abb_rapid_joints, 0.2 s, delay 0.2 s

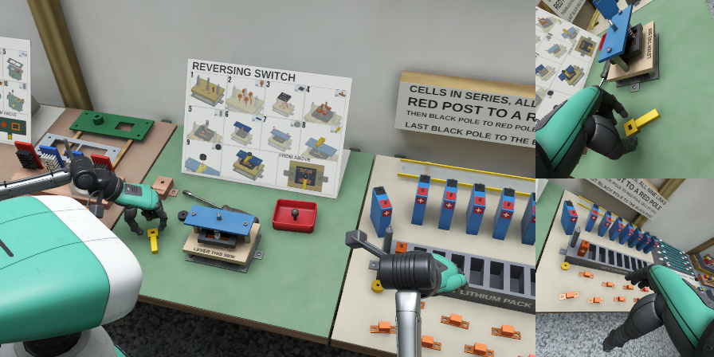R joints 73 65 -39 109 -113 89 -147, 535 -308 1069, 0 0 -100, 100 0 0, 96, tips 15 -12 123, 21 106 124, 4 106 125, -13 107 122, -28 104 102. L joints 124 103 -124 124 89 -49 -13, 413 333 883, 0 -2 -100, -83 55 -1, 21, tips 15 -22 124, 15 -72 125, 7 -44 74, -10 -40 66, -21 -39 60. Torso joints 224. Base. Camera -41 -550 1926, 50 52 -69, 68 -73 -5
T_ROB_R: MoveAbsJ [73.2,65.0,-38.7,108.7,-113.5,89.4,-147.2], vmax, fine, tool0;
T_ROB_R: g_MoveTo 96.0;
T_ROB_R: Set_thumb [14.9,-12.0,123.1];
T_ROB_R: Set_index [21.1,105.6,124.2];
T_ROB_R: Set_middle [3.9,106.3,125.3];
T_ROB_R: Set_ring [-12.5,106.7,121.6];
T_ROB_R: Set_little [-28.2,104.4,102.2];
T_ROB_L: MoveAbsJ [123.5,102.6,-124.0,124.4,89.0,-48.5,-12.9], vmax, fine, tool0;
T_ROB_L: g_MoveTo 20.8;
T_ROB_L: Set_thumb [15.2,-21.9,124.0];
T_ROB_L: Set_index [15.3,-71.6,125.4];
T_ROB_L: Set_middle [6.5,-43.9,73.8];
T_ROB_L: Set_ring [-9.9,-40.3,65.8];
T_ROB_L: Set_little [-21.4,-39.1,59.6];
Set_torso [224.1];
Set_base [0.0,0.0,0.0];

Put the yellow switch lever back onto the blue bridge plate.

T_ROB_L: MoveAbsJ [122.9,101.8,-124.7,123.9,88.6,-47.1,-12.8], vmax, fine, tool0;
T_ROB_L: g_MoveTo 20.6;
T_ROB_L: Set_thumb [15.3,-21.7,124.0];
T_ROB_L: Set_index [15.3,-72.0,125.3];
T_ROB_L: Set_middle [6.5,-44.1,73.6];
T_ROB_L: Set_ring [-9.8,-40.4,66.2];
T_ROB_L: Set_little [-20.9,-39.1,58.9];
Set_base [0.0,0.1,0.0];
